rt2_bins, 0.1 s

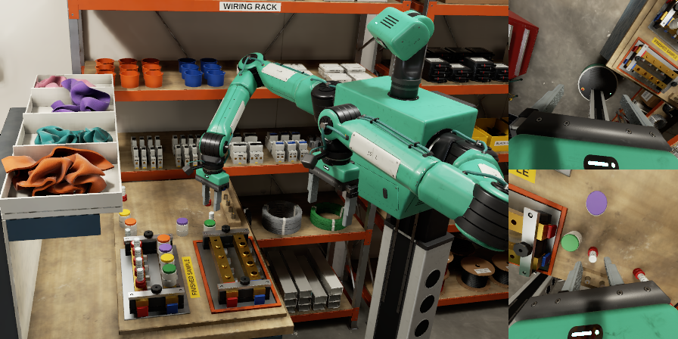R 354 -455 102, 1 1 -100, 20 -98 -1, 42. L 400 140 395, 0 0 -100, 0 -100 0, 110. Base. Camera 1224 999 1039, -52 -74 -43, -83 55 6

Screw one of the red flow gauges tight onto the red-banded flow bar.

0 127 129 120 127 129 132 158 128 128 128 128 128 128 0 128 128 128
